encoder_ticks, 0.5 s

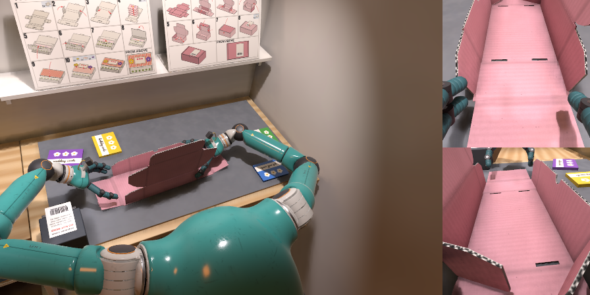R joints 62 65 -34 92 -47 60 -165, 532 -127 54, 1 92 -38, 100 0 0, 126, tips 0 -85 139, 12 86 139, -12 81 142. L joints 77 82 -55 97 -42 56 -166, 522 182 63, 2 -80 -60, -100 0 -4, 108, tips 0 65 146, 12 -60 147, -12 -61 147. Torso joints 372. Base. Camera -293 276 1024, 60 -40 -69, -44 -89 13
2756,2785,1664,3090,1510,2734,173,126,0,-85,139,12,86,139,-12,81,142,2928,2981,1427,3157,1566,2691,161,108,0,65,146,12,-60,147,-12,-61,147,372,0,0,2048

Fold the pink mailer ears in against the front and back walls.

2756,2785,1664,3090,1510,2734,173,126,0,-83,140,12,84,140,-12,80,143,2929,2988,1413,3193,1521,2657,181,99,0,60,146,12,-55,147,-12,-55,147,372,0,0,2048
